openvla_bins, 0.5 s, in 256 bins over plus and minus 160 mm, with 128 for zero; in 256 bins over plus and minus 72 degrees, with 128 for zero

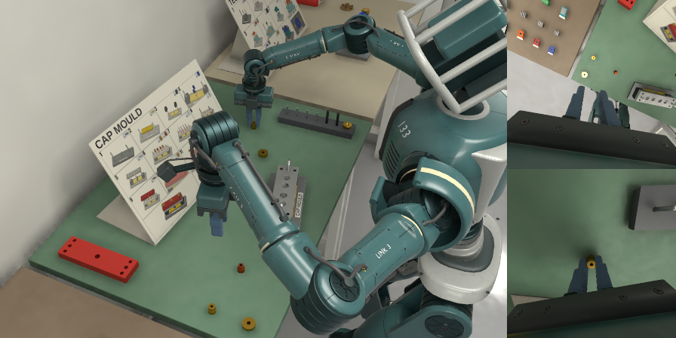R 1 -145 1670, -1 74 68, 99 11 -12, 14. L -63 98 993, -1 74 68, 16 -67 73, 25. Base. Camera 1046, 1 -74 -68

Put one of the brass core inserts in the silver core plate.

134 138 91 128 129 127 0 128 128 128 128 128 128 59 128 128 128
